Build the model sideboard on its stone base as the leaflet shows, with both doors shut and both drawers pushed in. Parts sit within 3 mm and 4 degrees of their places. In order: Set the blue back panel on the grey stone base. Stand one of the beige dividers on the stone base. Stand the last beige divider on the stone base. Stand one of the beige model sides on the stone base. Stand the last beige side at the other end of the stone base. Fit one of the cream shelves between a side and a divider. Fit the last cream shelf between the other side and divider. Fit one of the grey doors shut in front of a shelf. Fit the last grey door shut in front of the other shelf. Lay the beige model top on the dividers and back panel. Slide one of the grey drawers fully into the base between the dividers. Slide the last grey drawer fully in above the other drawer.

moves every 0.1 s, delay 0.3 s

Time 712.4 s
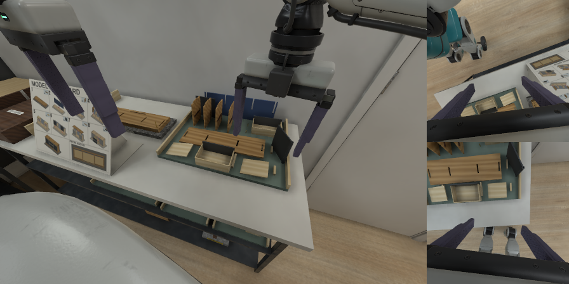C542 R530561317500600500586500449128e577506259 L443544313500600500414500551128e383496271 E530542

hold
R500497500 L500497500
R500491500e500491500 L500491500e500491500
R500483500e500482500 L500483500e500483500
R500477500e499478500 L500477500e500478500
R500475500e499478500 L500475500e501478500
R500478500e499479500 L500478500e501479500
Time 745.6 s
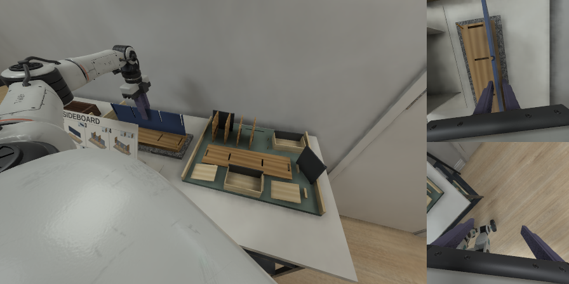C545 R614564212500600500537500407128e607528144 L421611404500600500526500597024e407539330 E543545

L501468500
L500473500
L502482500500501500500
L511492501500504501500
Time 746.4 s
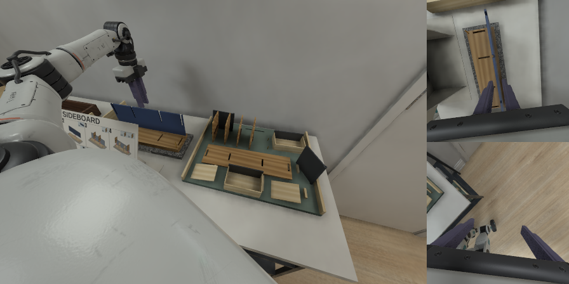C545 R614564212500600500537500407128e607528144 L425594404500600501530499595024e409536331 E543545

L557502505502523503500
L559502503503524503500
L559502501503524503500
L559502499503524503500e529497511
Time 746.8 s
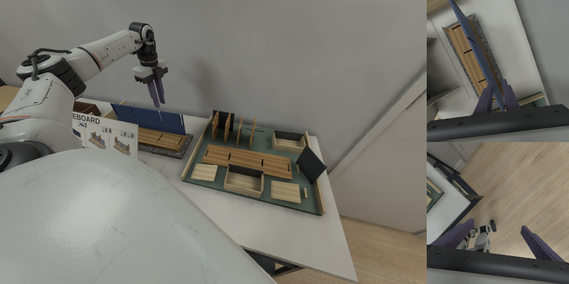C545 R614564212500600500537500407128e607528144 L446595406496600504558499582024e418536336 E543545

L559502496503524503500
L559502493503524501500
L558503489503524500500
L558502487504524500500
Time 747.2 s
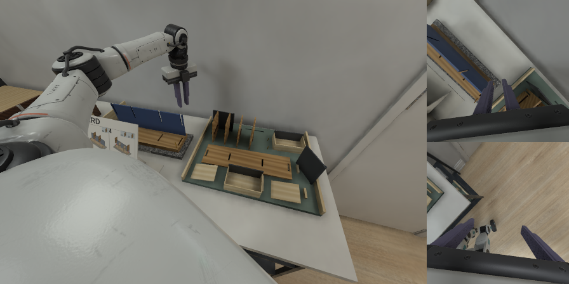C545 R614565212500600500537500407128e606529144 L473597406494599511584500555024e431537341 E543545

L558501484505524500500
L558501481504524500500
L556502480504523500503
Re500500501 L553502481504522500500e525498502
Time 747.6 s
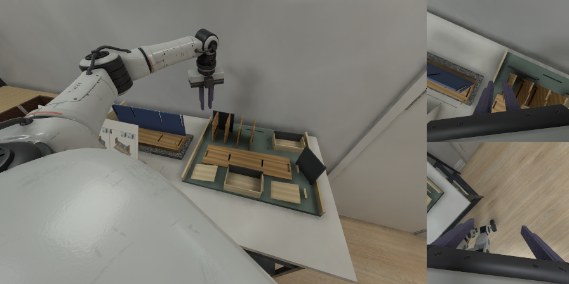C545 R614565212500600500537500407128e607529144 L499598401497598518598499520024e442537344 E543545

L547502483503519500500
L536500487502514499500
L523501492501510500500
L511500496501505500500
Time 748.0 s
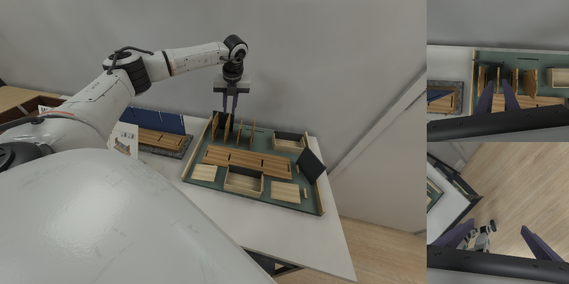C545 R614565212500600500537500407128e606528144 L523598392504597524599500485024e454537345 E543545

hold
hold
hold
hold
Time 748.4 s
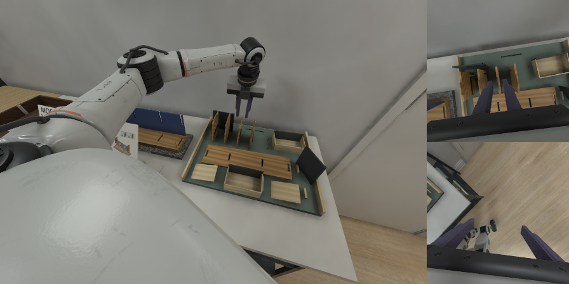C545 R614565212500600500537500407128e606528144 L532598389506597525596500473027e458537344 E543545

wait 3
L499500500
hold
hold
L500502500
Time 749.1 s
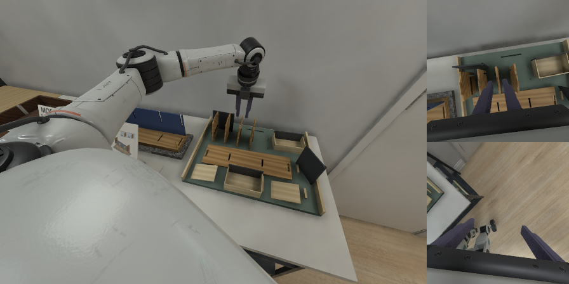C545 R614565212500600500537500407128e606528144 L532598389507597525596500473027e457537344 E543545

L500510501
L500519501
L501523501
L501524500
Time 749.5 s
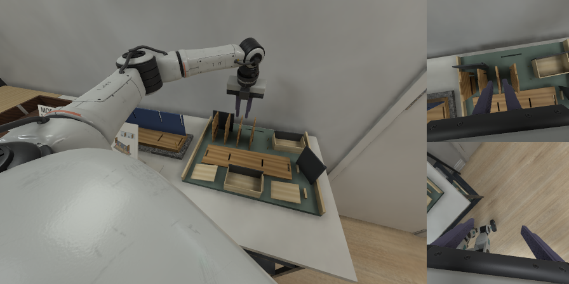C545 R614565212500600500537500407128e606528144 L531600389507597525596500473027e457538345 E543545

L500525500
L499525500
L500521500
L500517500
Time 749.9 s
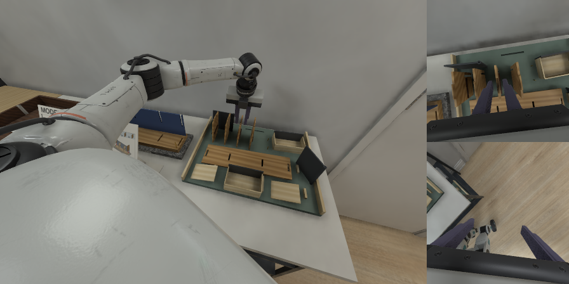C545 R614565212500600500537500407128e606528144 L532611389507597525596500473027e458542344 E543545

L500510500
hold
hold
L500499500500500499473
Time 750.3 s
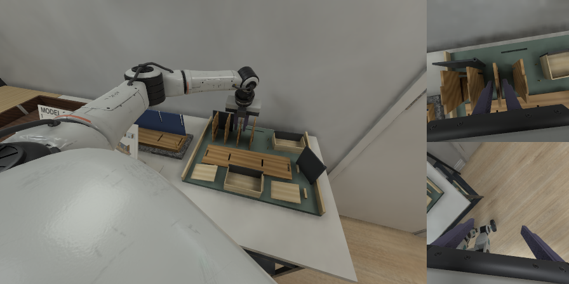C545 R614565212500600500537500407128e606528144 L531619389507597525596500473027e458545344 E543545

hold
L500500500500500500500
hold
hold
hold
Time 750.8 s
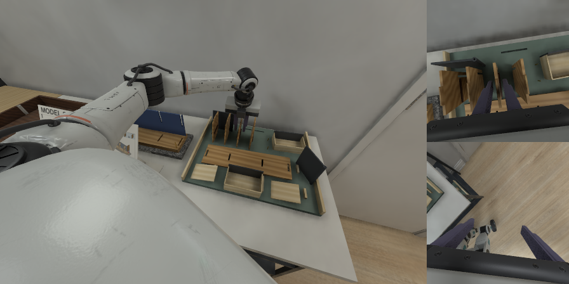C545 R614565212500600500537500407128e607528144 L532618389507597525596499473012e458545344 E543545

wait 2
L500491500
L500480500
L500467500
L500458500
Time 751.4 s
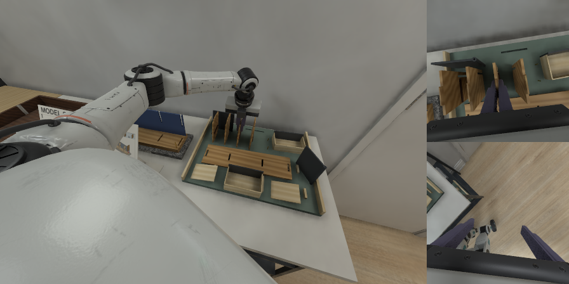C545 R614565212500600500537500407128e606528144 L532618389507597525596500473006e457545344 E543545

L500448500
L499443500
L494444498
L486450496e492476499
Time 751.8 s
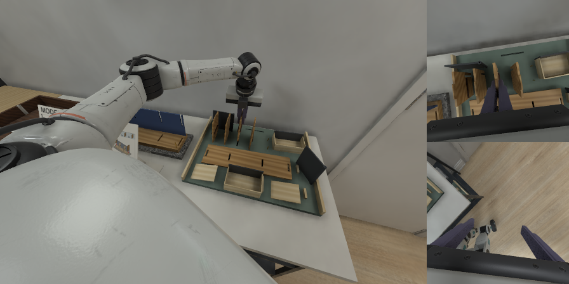C545 R614565212500600500537500407128e606528144 L532602389507597525596499473006e457538344 E543545

L470465492
L454480489
L446489487
L443494486
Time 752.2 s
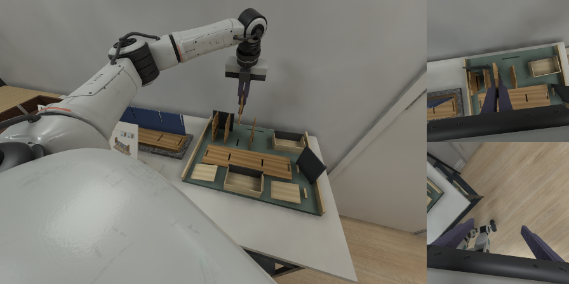C545 R614564212500600500537500407128e606528144 L527578388507596525596500473006e451528344 E543545

L442496488
L441496491
L440496494
L440496498
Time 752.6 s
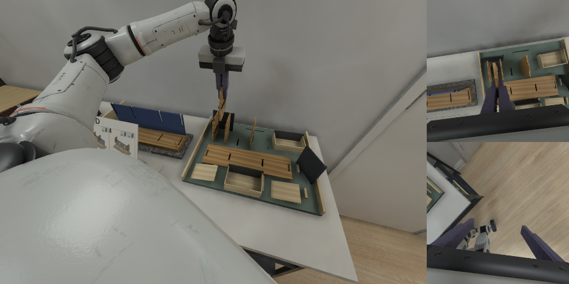C545 R614564212500600500537500407128e607528144 L503573382508596526596499473006e427530340 E543545

L440497503
L441496508
L441496511500499501500
L442496514
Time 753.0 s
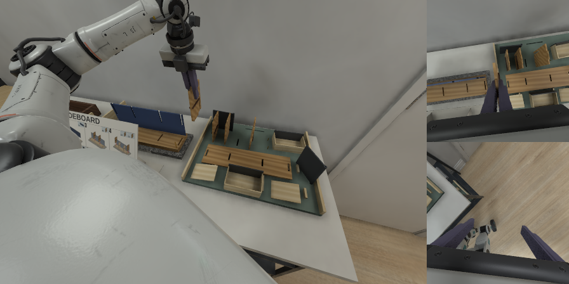C545 R614564212500600500537500407128e607528144 L477571380508596525596499473006e407534329 E543545

L446496514
L451496513
L463497510
L476498506
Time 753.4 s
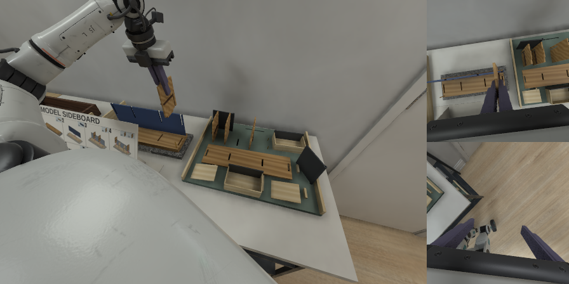C545 R614564212500600500537500407128e607528144 L451570386507597525597499474006e396536320 E543545

L488499503
hold
hold
hold
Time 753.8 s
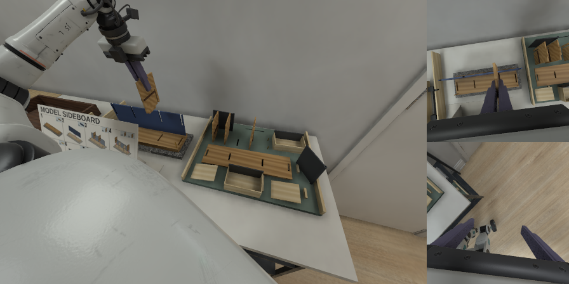C545 R614564212500600500537500407128e607528144 L436568389507597525597500474006e393537317 E543545

hold
hold
hold
L501499500
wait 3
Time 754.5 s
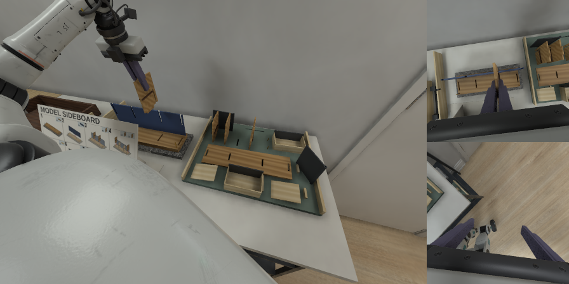C545 R614564212500600500537500407128e607528144 L436568389507597525597500474006e393537317 E543545

L500511500
L499523500
Re500500499 L499530500e493506492
L500532500
L500532500
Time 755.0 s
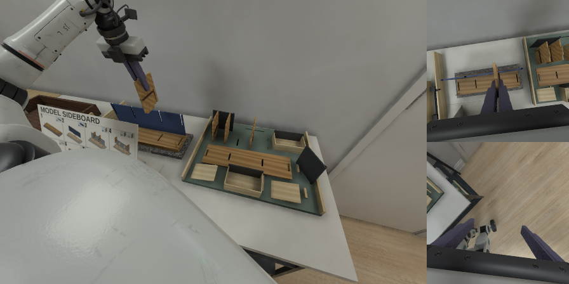C545 R614564212500600500537500407128e606528144 L436572390506597525597500474006e392537315 E543545

L500531499
L500527499
L500522500
L500516500
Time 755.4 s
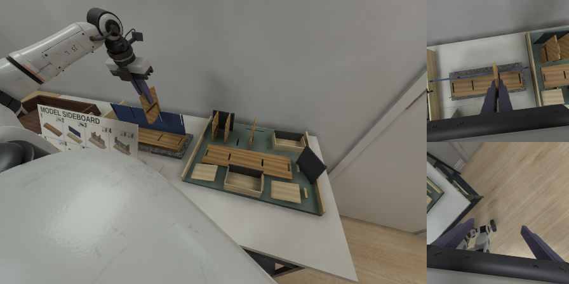C545 R614564212500600500537500407128e606528144 L436586389506597525597500474006e390539312 E543545

L500512500
L500507501
L499506500499500500500
L499513500
